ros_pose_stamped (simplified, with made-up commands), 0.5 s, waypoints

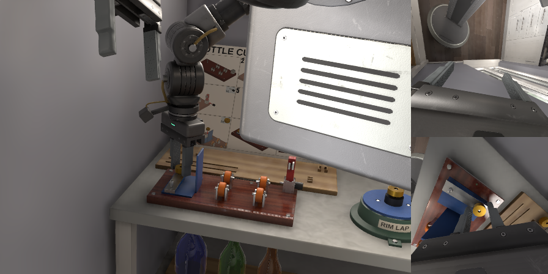R 563 -272 907, 0 0 -100, 95 -30 0, 36. L 393 46 1222, -42 34 -84, -19 88 44, 110. Camera -72 497 1358, 56 -75 -35, -79 -61 5
right_pose: {position: {x: 0.5626, y: -0.2724, z: 0.9066}, orientation: {x: 0.805, y: 0.593, z: 0.000, w: 0.001}}
right_gripper: {position: 0.0358}
left_pose: {position: {x: 0.3927, y: 0.0457, z: 1.2221}, orientation: {x: 0.139, y: -0.950, z: -0.206, w: 0.188}}
left_gripper: {position: 0.1100}

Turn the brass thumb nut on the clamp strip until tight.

right_pose: {position: {x: 0.5624, y: -0.2722, z: 0.9069}, orientation: {x: 0.524, y: 0.852, z: 0.001, w: 0.001}}
left_pose: {position: {x: 0.3928, y: 0.0456, z: 1.2222}, orientation: {x: 0.140, y: -0.950, z: -0.206, w: 0.188}}
